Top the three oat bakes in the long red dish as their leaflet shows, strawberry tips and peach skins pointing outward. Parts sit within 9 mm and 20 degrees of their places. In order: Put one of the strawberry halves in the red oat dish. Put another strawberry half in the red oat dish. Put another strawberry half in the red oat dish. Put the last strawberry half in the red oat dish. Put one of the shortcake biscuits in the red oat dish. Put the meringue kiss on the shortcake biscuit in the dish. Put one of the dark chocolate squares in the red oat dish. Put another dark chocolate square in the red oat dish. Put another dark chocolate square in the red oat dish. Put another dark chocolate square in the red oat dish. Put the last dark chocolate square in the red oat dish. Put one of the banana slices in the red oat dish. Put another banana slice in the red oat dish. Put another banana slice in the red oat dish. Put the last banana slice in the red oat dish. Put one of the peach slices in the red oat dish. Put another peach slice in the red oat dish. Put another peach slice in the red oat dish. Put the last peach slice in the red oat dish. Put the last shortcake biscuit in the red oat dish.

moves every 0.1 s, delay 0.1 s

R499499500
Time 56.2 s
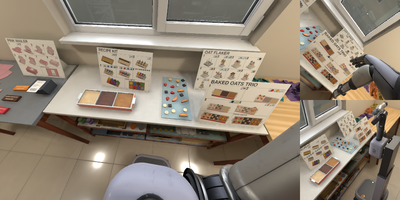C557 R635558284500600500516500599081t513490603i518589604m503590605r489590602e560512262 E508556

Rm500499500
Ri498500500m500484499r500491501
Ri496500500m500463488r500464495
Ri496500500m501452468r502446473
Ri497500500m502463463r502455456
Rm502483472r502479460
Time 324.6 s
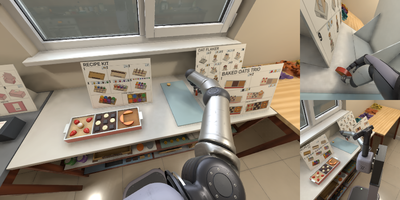C549 R593636388506598519595500469008t513525604i513554605m505536563r491534556e564572313 E474549

Rt500503500i500495500
Rt499500500i500499500
Rt500503499i501496498m500500499r500500499
R499498499t500506498i501493497m500500497r500500497
R499495499i501494498
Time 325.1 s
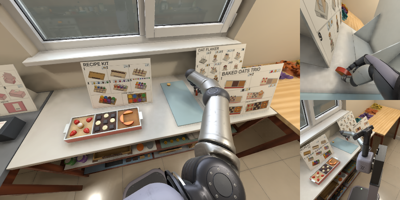C549 R593636388506598519595500469005t513526604i513550605m505536562r491534556e564572313 E474549

R499488499501500499500t501507498m500500497
R497482498500498498500i501494499m500500497r500500498
R491478494499494494500r500500498e514487492
R483479489498490491500m500500497r500500498e520487487
R476482485498486488500r500500498e521486486
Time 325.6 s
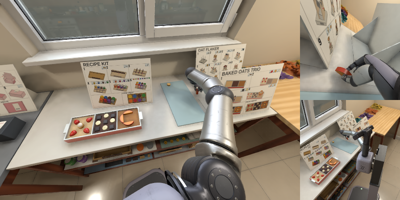C549 R592631387508598519596497472003t513527604i514550605m505537558r491534552e567569312 E474549

R472487483498484486500e518489487
R469492482499483485500m500500498r500501498
R468496481499483485500
R468498481500483486500
R468499480500484486500
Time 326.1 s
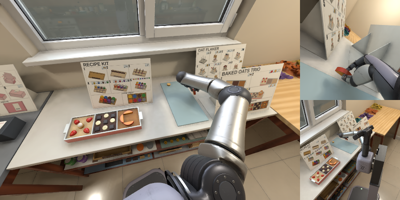C549 R581626381524595521597477495003t513527604i514550606m505537555r491534549e574565306 E474549

R468500480501484486500m500501499r500501499
R468501480502484485500
R469504480503483486500
R470506481503484486500
R474511483503485488500
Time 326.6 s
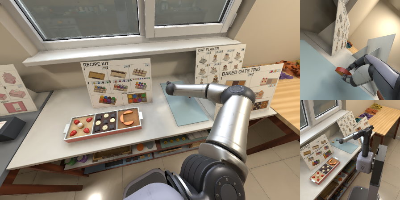C549 R567626373538588530588456518004t513527604i514550606m505538554r491535548e575563306 E474549

R478514486503487489500
R486518491502491493500e491507507
R493517495501495496500e491509507
R498512498e495506504
R499505499e499503501
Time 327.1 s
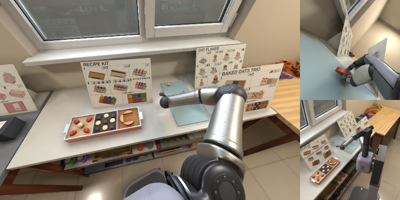C549 R559632368544580540576443531004t513527604i514550606m505538554r491536548e571565309 E474549

hold
hold
hold
R498499499500500501500t501504499i500495498
R496499498499500503500t500501500i500498500
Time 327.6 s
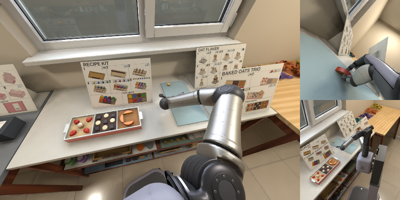C549 R559634368544580541576443531004t513527604i514550606m505538554r491536548e570566309 E474549

R494498497497500507500t500499500i500501500
R493498496496500511500t500498500i500502500
R492497496494499514500t500497500i500503500
R492496496493500515500t500496500i500504500
R492494497492500515500t500491500i500510499m500500502r500499503
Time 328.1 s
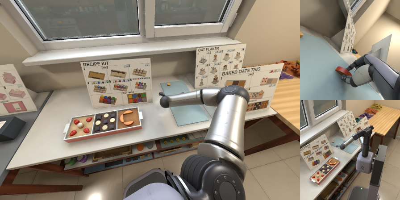C549 R557633367534586537582453534007t513525604i513552606m505538554r491536548e574565307 E474549

R493494497490501514500t500493500m500498504r500499505
R497492499487502513500m500499504
R502490502484503512500m500500505r500499504
R504489504484502512500m500500505r500499503
R505490504485501511500
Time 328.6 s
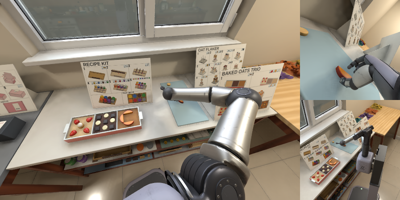C549 R554631366515597521590478537019t513518604i513562605m505537558r491534553e579564303 E474549

R505491504486501510500
R505493503488501508500i499500501
R503495502492500505500
hold
Ri500499500
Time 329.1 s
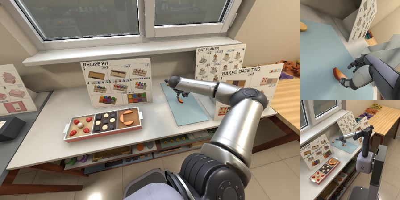C549 R556628367501600501592499538020t513517604i513562606m505536562r491533555e580563301 E474549

hold
hold
R498500498500498500500
R497502497500496500500
R497508497500495500500
R498513497500495500500
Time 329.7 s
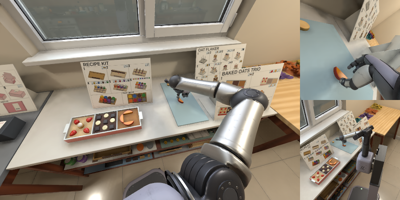C549 R556628366500600500591500541019t513517604i513562606m505536562r491533555e581563301 E474549

R498516498
R499515499500498500500
R499510500
hold
hold
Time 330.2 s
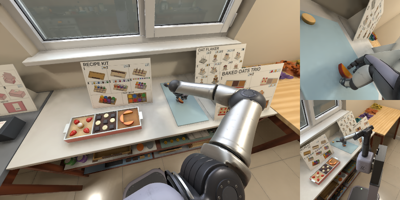C549 R555634366500600500589500545019t513517604i513562606m505536562r491533555e580564301 E474549

hold
R499499499t500503501i500495500
Rt500504501i500494500
Rt500504500i500494500
Rt500506500i500494500
Rt499506500i500494500
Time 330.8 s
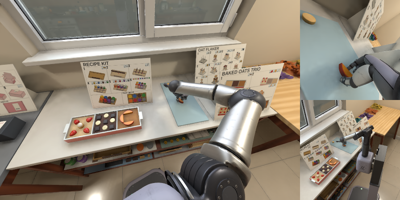C549 R555635366500600500589500545013t513521605i513556606m505536562r491533555e580564301 E474549

Rt500505500i501494500
Rt500501500i500496500
R499497499500499500500t501505498i501494498
R499489499500498500500t501508498i501492497m500500497r500500498
R498480499500496500500
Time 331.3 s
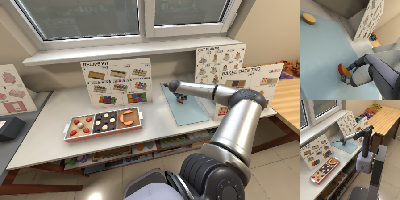C549 R555634366500600500589500545008t513524605i513552606m505536562r491533555e580564301 E474549

R495474497500490500500t500510498i501492498r500500497
R491473495500484500500m500500497
R486476492500480500500r500500498
R482479491500478500500t501508498i502491498m500500497r500500498
R479483490500477500500
